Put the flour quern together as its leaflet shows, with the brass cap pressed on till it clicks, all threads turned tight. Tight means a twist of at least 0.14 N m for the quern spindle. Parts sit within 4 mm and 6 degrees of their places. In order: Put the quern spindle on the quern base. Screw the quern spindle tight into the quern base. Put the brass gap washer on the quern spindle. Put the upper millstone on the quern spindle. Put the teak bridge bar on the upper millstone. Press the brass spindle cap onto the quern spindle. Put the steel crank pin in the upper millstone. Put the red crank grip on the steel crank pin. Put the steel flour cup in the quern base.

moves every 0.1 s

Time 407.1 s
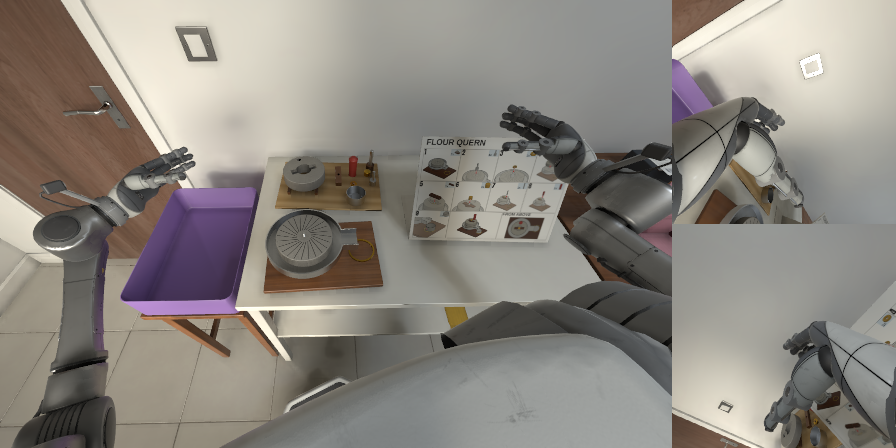C552 R587573367408494539539502592104t509490633i525612635m507613635r489613631e641584239 L414593363590483540534472410104t509510633i525388635m507387635r489387631e397630244

R499499498 L499499498
R499497498 L500497498
R500492498e500494501 L500493499e500493501
R500485499e500486501 L500486499e501486501
R500479499e500480501 L499479498e501480501
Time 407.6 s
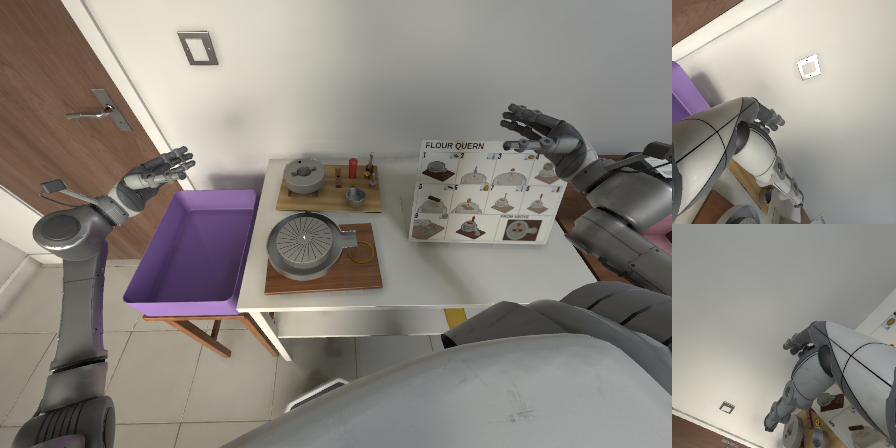C552 R587573367408494539539502592104t509490633i525612635m507613635r489613631e641585238 L414593363590483540534471410104t509510633i525388635m507387635r489387631e397631244

R499475498e501477502 L499474498e499477501
R499471498e501475501 L499471499e497476502
R499473498e501477502 L500474499e498477502
R500478499e500480501 L500479498e500479500
R500480499e499481501 L500480498e501479500
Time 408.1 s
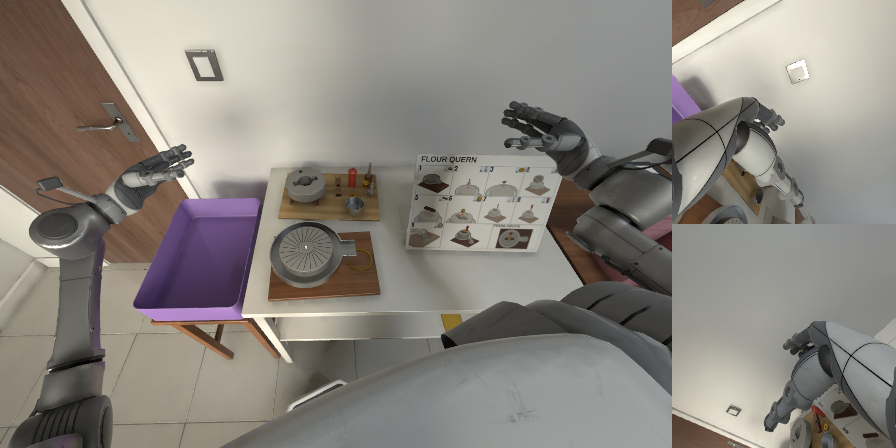C552 R587572367408494539539502592104t509490633i525612635m507613635r489613631e642584239 L414591363590483540534471410104t509510633i525388635m507387635r489387631e396630244

R499477498e500479501 L499477499e500478501
R499478498e500479501 L499478499e501479501
R499477498e500479501 L499478498e500479501
R500478499e500480501 L500479498e500479500
R500478499e500479501 L500478499e500478501
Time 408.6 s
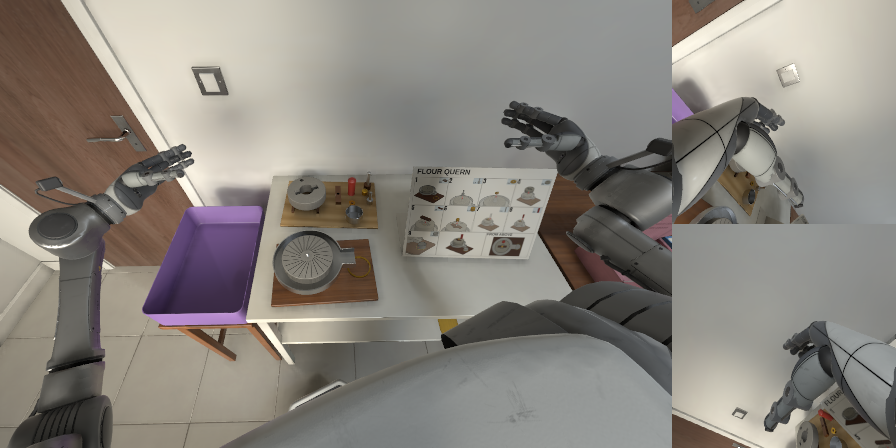C552 R587572367408494539539502592104t509490633i525612635m507613635r489613631e642584239 L414591363590483540534471410104t509510633i525388635m507387635r489387631e396630244

R500478498e500479501 L500478499e501478501
R499477498e500479501 L499477498e501478501
R499480498e499480501 L499480498e501479500
R499485498e499483501 L499485498e503481499
R499491498 L500492498e503489500
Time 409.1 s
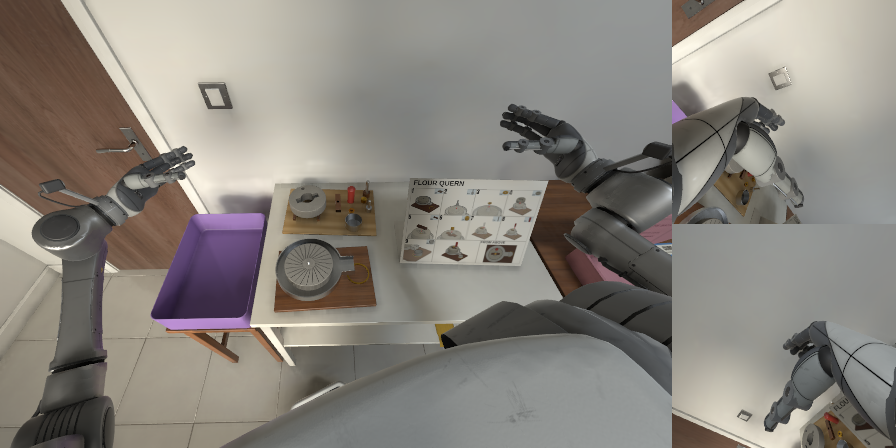C552 R587573367408494539539502592104t509490633i525612635m507613635r489613631e641585238 L414593363590483540534471410104t509510633i525388635m507387635r489387631e397631244

hold
hold
hold
hold
hold
L499499498 B500500505
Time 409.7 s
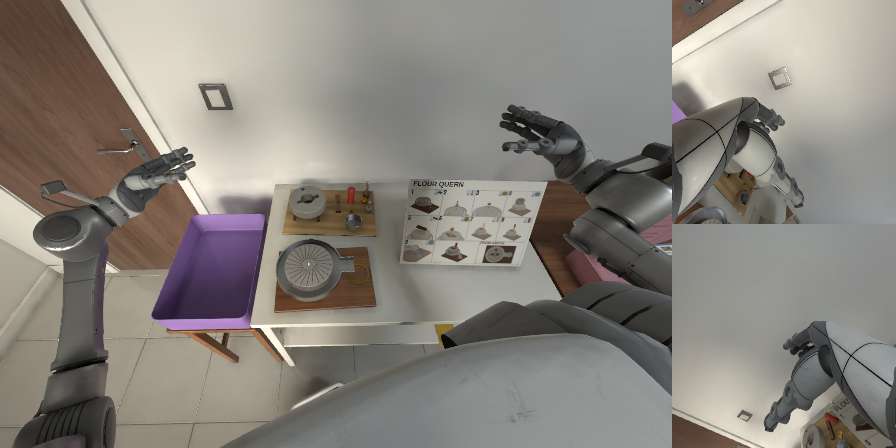C552 R587573367408494539539502592104t509490633i525612635m507613635r489613631e641584238 L414593363590483540534471410104t509510633i525388635m507387635r489387631e397630243

B500499517
B500497533
R499499499 B500496547
B500495559
B500495567
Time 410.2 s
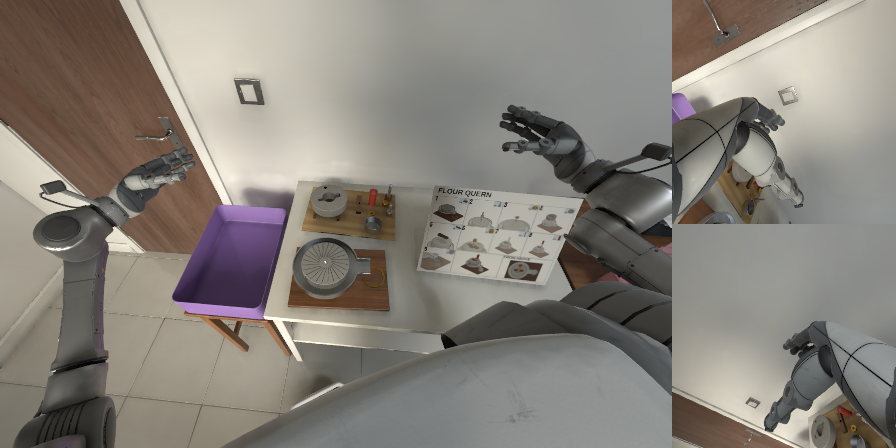C552 R587574367408494539539502592104t509490633i525612635m507613635r489613631e641584238 L414593363590483540534471410104t509510633i525388635m507387635r489387631e397630243

B501494573
B501494574
B500495572
B500495566
B500496557
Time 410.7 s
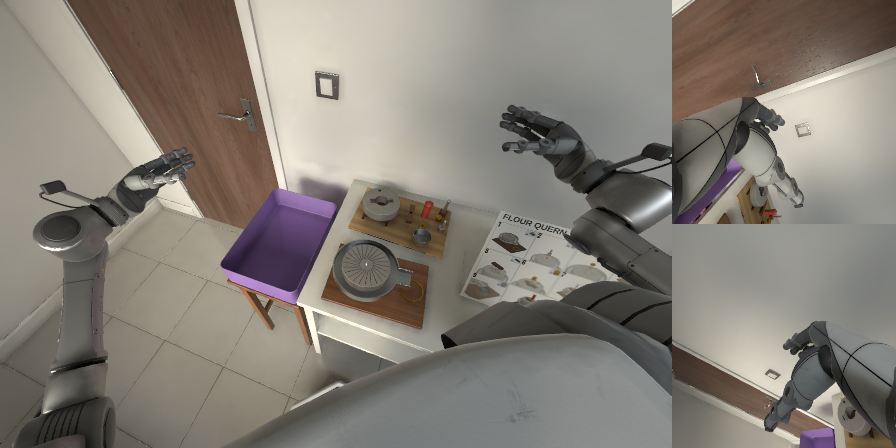C552 R587574367408494539539502592104t509490633i525612635m507613635r489613631e641584238 L414593363590483540534471410104t509510633i525388635m507387635r489387631e397630243

B500497544
B500498530
B500498514
hold
hold
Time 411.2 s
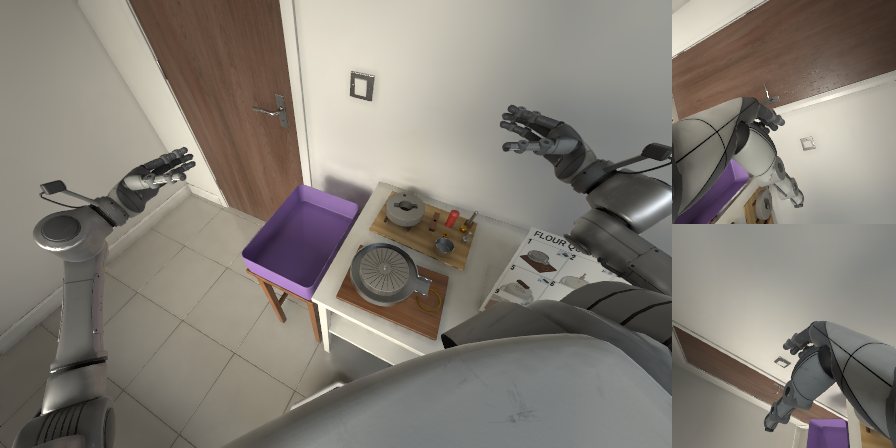C552 R587574367408494539539502592104t509490633i525612635m507613635r489613631e641584238 L414593363590483540534471410104t509510633i525388635m507387635r489387631e398630243

hold
hold
hold
hold
hold
